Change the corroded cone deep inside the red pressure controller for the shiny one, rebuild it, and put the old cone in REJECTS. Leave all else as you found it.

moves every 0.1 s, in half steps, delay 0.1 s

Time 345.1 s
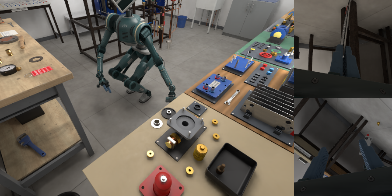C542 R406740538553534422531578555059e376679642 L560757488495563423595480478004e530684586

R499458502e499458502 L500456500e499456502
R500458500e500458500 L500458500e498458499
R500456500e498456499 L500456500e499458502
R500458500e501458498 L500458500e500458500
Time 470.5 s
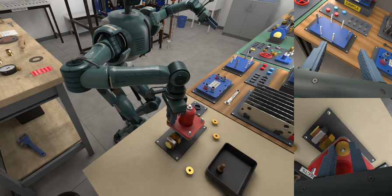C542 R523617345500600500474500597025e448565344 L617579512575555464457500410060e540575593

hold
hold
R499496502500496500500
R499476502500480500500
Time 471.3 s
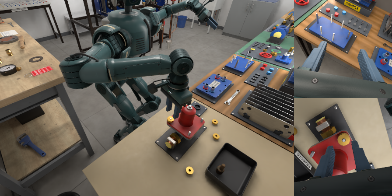C542 R524605345501600500446501584033e449562344 L617579512575555464457500410060e540575593

R557422497499422502500
R581452496497422501500
R597484493498422499500
R602512493498422499500e597484521
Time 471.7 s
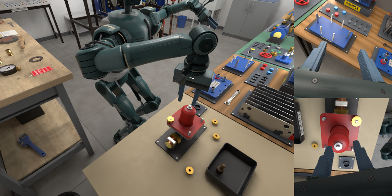C542 R537591344500600500409500543038e462554346 L617579513575555464457500410060e540575593

R604530494498422499500e597494526
R599544494498422499500
R594554492498422499500
R585566493499422497500
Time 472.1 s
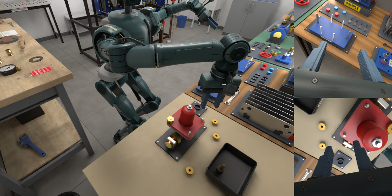C542 R558597343500600501401500488038e482553351 L617579513575555464457500410060e540575593

R578578494499422497500
R562588495496422499500
R547598495496422499500
R529602497498422499500
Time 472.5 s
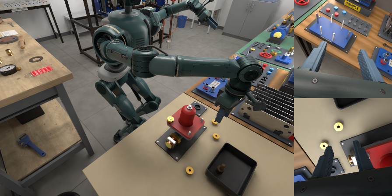C542 R573613342500600500423500437038e498561358 L617579512575555464457500410060e540575593

R516602498498424499500
R507584498499432497500
R503562499499444497500
R501530498498468499500
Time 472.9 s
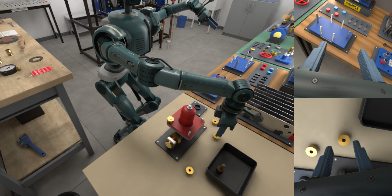C542 R576632342500600500464500407038e503571359 L617579512575555464457500410060e540575593

R500512500
hold
hold
hold
hold
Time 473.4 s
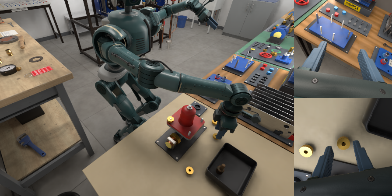C542 R576635342500600500473500404038e503573359 L617579512575555464457500410060e540575593

R498510499502500501500
R496522499
R498528499
R500526500
R500518500
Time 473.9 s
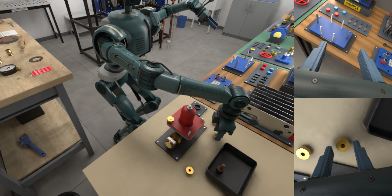C542 R576639342500600500473500404038e503575360 L617579512575555464457500410060e540575593

R500510500
hold
hold
R500500500500500500462
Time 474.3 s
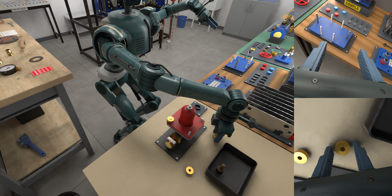C542 R576641342500600500473500404038e504576360 L617579512575555464457500410060e540575593

hold
hold
hold
hold
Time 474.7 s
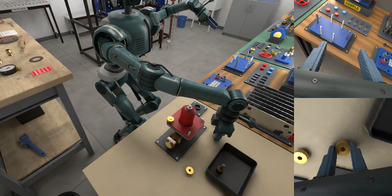C542 R576641342500600500473500404025e504576360 L617579512575555464457500410060e540575593

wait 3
R500480500500472500500
R497458501500442500500
R497444501500416500500
R496444500500402500500
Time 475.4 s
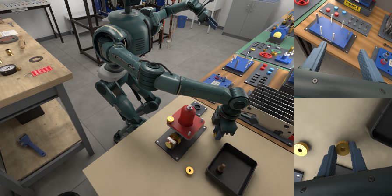C542 R576637342500600500492500400025e503575359 L617579512575555464457500410060e540575593

R493444502500394500500
R489442500498392499500
R485442500498392499500e478468489
R482444502500390500500
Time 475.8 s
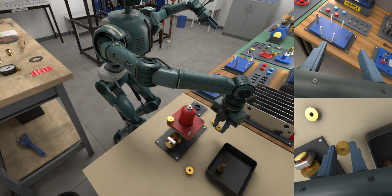C542 R574626342500600500561500420025e501570358 L617579512575555464457500410060e540575593

R478448502500392500500
R475450503500394500500
R471450503500392500500
R468452505500392500500
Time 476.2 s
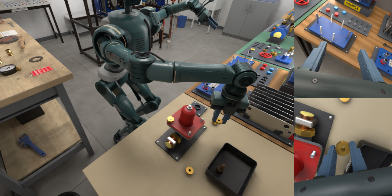C542 R570614342500600500599500486025e496564355 L617579512575555464457500410060e540575593

R466454504500390500500
R464458505498392499500
R459462505498392499500
R457470505500394500500e457488485
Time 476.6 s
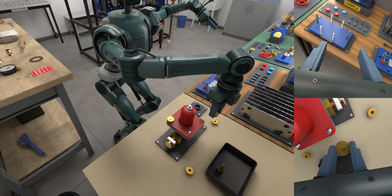C542 R563605343500600500580499560025e489561352 L617579512575555464457500410060e540575593

R464492503500406500500
R475518503500424500500
R488520502500456500500
R497508501500482500500
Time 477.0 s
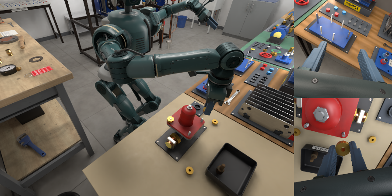C542 R555603344500600501525499597025e481561349 L617579512575555464457500410060e540575593

hold
hold
R501522503
R502542505
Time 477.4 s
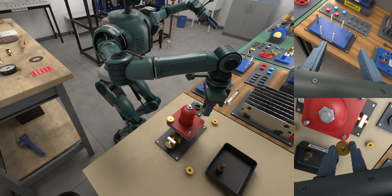C542 R555604344500600501517499598025e481562348 L617579512575555464457500410060e540575593

R502548505
R501540503
R499534502
R500528500499508502500
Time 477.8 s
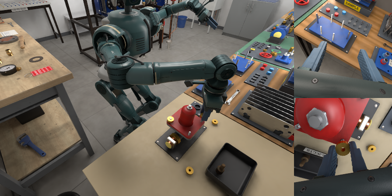C542 R555613345500600501518499598025e480566348 L617579512575555464457500410060e540575593

R500518500499546502500
R499508502500590500500
R499504502502612501500e496494500
R499504502502618501500
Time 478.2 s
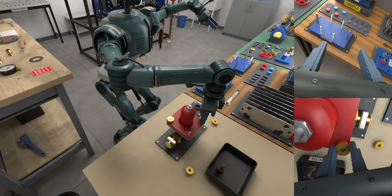C542 R555616345500600500547500588025e480566348 L617579512575555464457500410060e540575593

R499504502502620501500
R499504502502620501500
R499504502503618499500
R499504502503618499500e500494500
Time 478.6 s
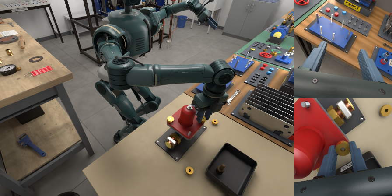C542 R555616345500600499597500523025e480565348 L617579512575555464457500410060e540575593

R499504502503620499500
R499504502502618501500
R499504502502618501500
R501504503503620499500
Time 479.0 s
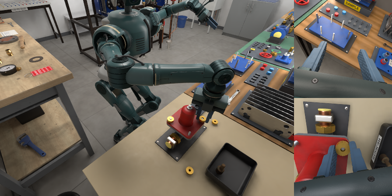C542 R555616345500600499582500443025e480564348 L617579512575555464457500410060e540575593

R501504503503618499500
R499504502503618499500e500492500
R500504500502618501500
R500504500502620501500
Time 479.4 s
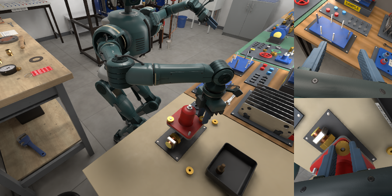C542 R555616345500600499512499401025e480564348 L617579512575555464457500410060e540575593

R500504500502618501500
R500504500503620499500
R500504500503620499500e502494501
R500504500503618499500
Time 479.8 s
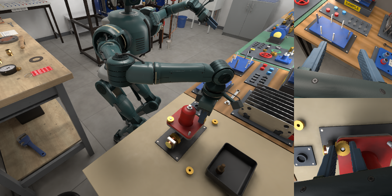C542 R555616345500600499433499426025e480563348 L617579513575555464457500410060e540575593

R500504500503618499500
R500504500503620499500
R500504500503618499500
R500504500502620501500e499492502
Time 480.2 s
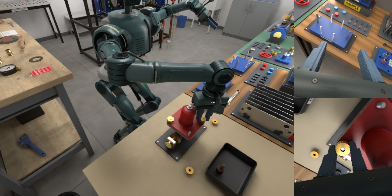C542 R555616345500600499400500500025e480562348 L617579513575555464457500410060e540575593

R498504499502620501500
R498504499502618501500
R498504499502620501500
R498504499502610501500
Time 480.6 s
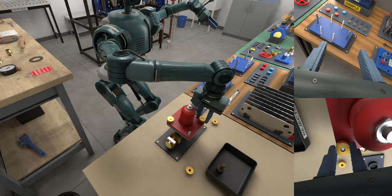C542 R555616345500600499434500575025e480560348 L617579512575555464457500410060e540575593

R497504501503572499500
Re496492500
R497504501502506501500
hold
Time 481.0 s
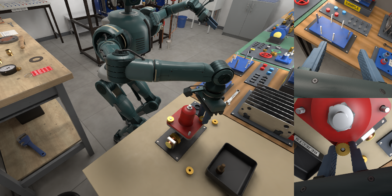C542 R555616345501600500481501598025e480560349 L617579512575555464457500410060e540575593

hold
R497504501501500503510
R497504501501500503508
hold
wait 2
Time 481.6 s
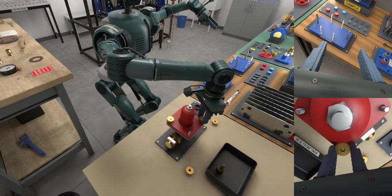C542 R555616345500600500481500598029e480559349 L617579512575555464457500410060e540575593

hold
R500500500500492500500
R501498498500450500500
R501496498500404500500
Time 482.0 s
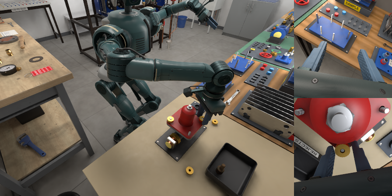C542 R555617345500600500479500598033e480559349 L617579512575555464457500410060e540575593

R501496498500380500500
R500498500499376497500
R500500500499374497500
R500500500498374499500
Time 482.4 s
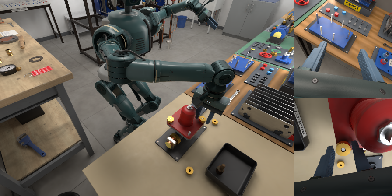C542 R555616345500600500417500556033e480561348 L617579512575555464457500410060e540575593

R500500500497374501500e502500501
R501500503500374500500
R501500503500374500500
R500500500500374500500
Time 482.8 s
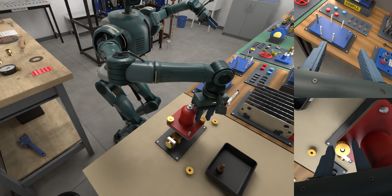C542 R555616345500600500409500459033e480562348 L617579512575555464457500410060e540575593

R500500500498376499500
R501500498498376499500
R500500500498374499500e498500499
R500500500500374500500
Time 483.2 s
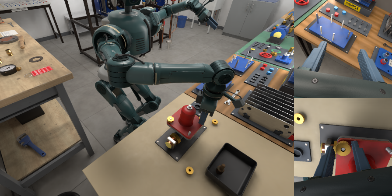C542 R555616345500600500464500407033e480564348 L617579512575555464457500410060e540575593

R500500500500374500500
R500500500500376500500
R500500500500374500500
R500500500498374499500
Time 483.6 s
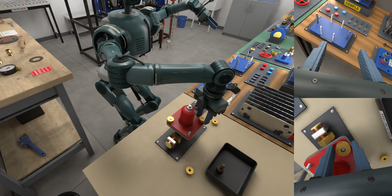C542 R555616345500600500551500414033e480564348 L617579512575555464457500410060e540575593

R500500500498374499500e500498500
R500500500500374500500
R500500500500374500500
R500502500500382500467
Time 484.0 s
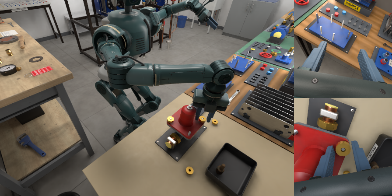C542 R555616345500600500599500486033e480565348 L617579512575555464457500410060e540575593

R500500500500424500500
R500500500500470500500
hold
R500500500500508500500
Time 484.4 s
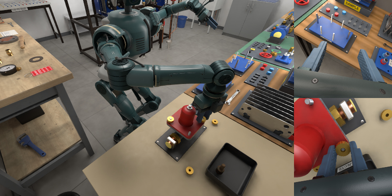C542 R555616345500600500591500541026e480566348 L617579512575555464457500410060e540575593

R500500500500550500500
R500500500500596500500e497490501
R500500500500620500500
R500500500502624501500
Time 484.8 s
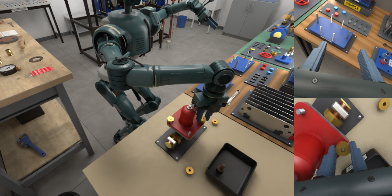C542 R555616345500600500600500509026e480565348 L617579512575555464457500410060e540575593

R500500500502626501500
R500500500502626501500
R500500500502626501500
R500500500502626501500e497492501
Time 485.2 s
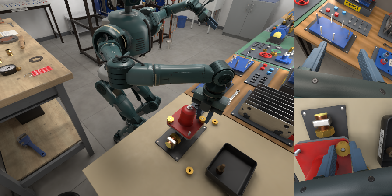C542 R555616345500600500561500421026e480565348 L617579512575555464457500410060e540575593

R500500500502626501500
R500500500502626501500
R500500500502628501500
R500500500502626501500
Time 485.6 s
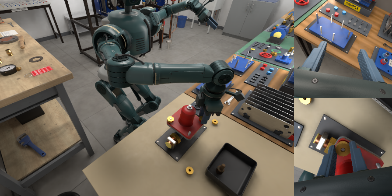C542 R555616345500600499486499401026e480563348 L617579512575555464457500410060e540575593

R500500500502626501500e499492502
R500500500503626499500
R499500502503626499500
R499500502503626499500
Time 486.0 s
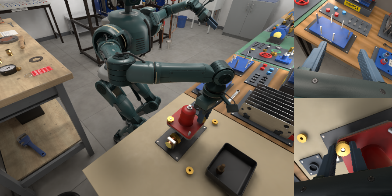C542 R555616345500600499408499460026e480562348 L617579512575555464457500410060e540575593

R499500502503624499500e497492501
R500500500503626499500
R500500500503626499500
R500500500500626500500
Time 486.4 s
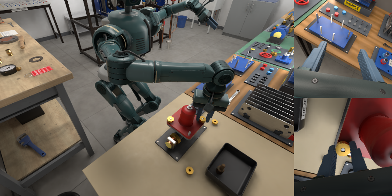C542 R555616345500600500407500536026e480561348 L617579512575555464457500410060e540575593

R500500500500626500500
R500500500502618501500e499490502
R500500500502576501500
hold
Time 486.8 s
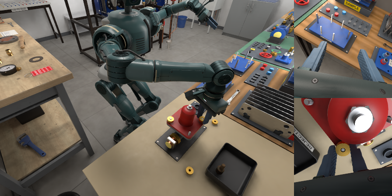C542 R555616345500600500469500595026e480560349 L617579512575555464457500410060e540575593

hold
R500500500500500500500
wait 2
R500500500500500500510
R500500500500500500508
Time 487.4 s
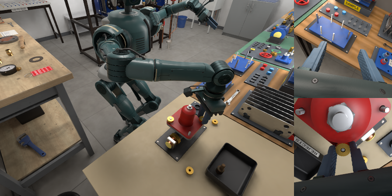C542 R555616345500600500481500598026e480559349 L617579512575555464457500410060e540575593

hold
hold
R500500500500492500500
R500500500500450500500
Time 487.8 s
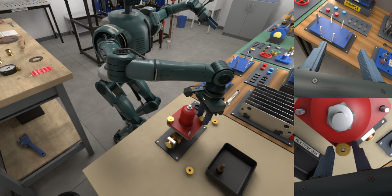C542 R555616345500600500481500598034e480559349 L617579512575555464457500410060e540575593

R500500500500404500500
R500500500500382500500
R500500500500378500500
R500500500498374499500
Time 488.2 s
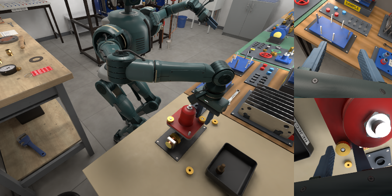C542 R555616345500600500432500573034e480561348 L617579512575555464457500410060e540575593

R500500500498374499500e498502499
R500500500500376500500
R500500500500376500500
R500500500498374499500
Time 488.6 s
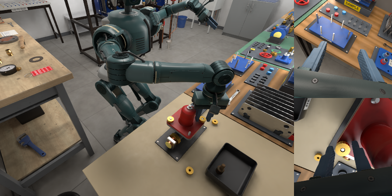C542 R555616345500600500400500492034e480562348 L617579512575555464457500410060e540575593

R500500500498374499500
R500500500500376500500e502500501
R500500500500376500500
R500500500499374497500
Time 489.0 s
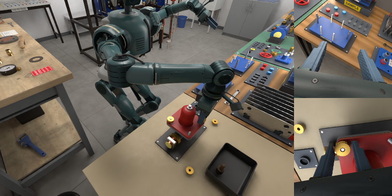C542 R555616345500600500444500417034e480563348 L617579512575555464457500410060e540575593

R500500500498374499500
R500500500500374500500
R502500501500376500500
R500500500498374499500e498502499
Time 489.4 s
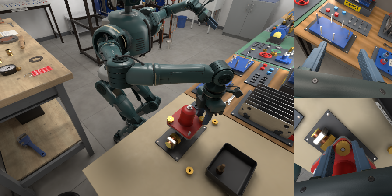C542 R555616345500600500531500405034e480564348 L617579512575555464457500410060e540575593

R500500500498374499500
R500500500500376500500
R500500500500376500500
R500500500498376499500e500498500
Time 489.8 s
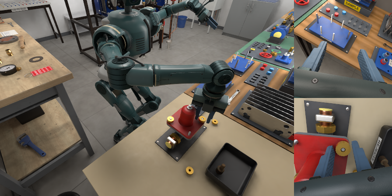C542 R555616345500600500594500465034e480565348 L617579512575555464457500410060e540575593

R500500500498382499466
R500500500500424500500
hold
hold
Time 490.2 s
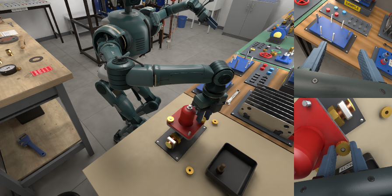C542 R555616345500600500592500539026e480565348 L617579512575555464457500410060e540575593

R500500500500508500500
R500500500500550500500
R500500500502596501500
R500500500502620501500
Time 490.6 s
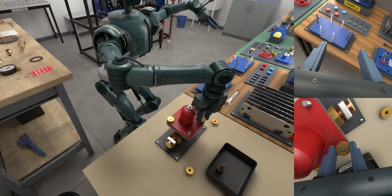C542 R555616345500600500596500529026e480565348 L617579512575555464457500410060e540575593

R500500500502624501500e502494501
R500500500502626501500
R500500500502626501500
R500500500502626501500
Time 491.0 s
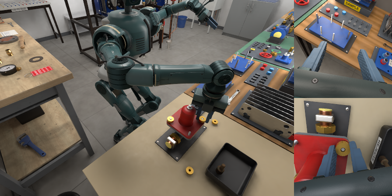C542 R555616345500600500583500445026e480565348 L617579512575555464457500410060e540575593

R500500500502626501500e504492501
R500500500502626501500
R500500500502626501500
R500500500504626501500
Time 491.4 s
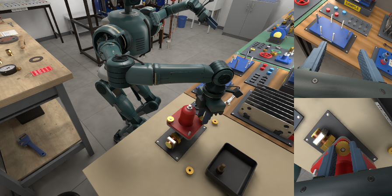C542 R555616345500600499508499400026e480564348 L617579512575555464457500410060e540575593

R500500500504626501500
R500500500503626499500e497490501
R500500500501624498500
R500500500502626501500
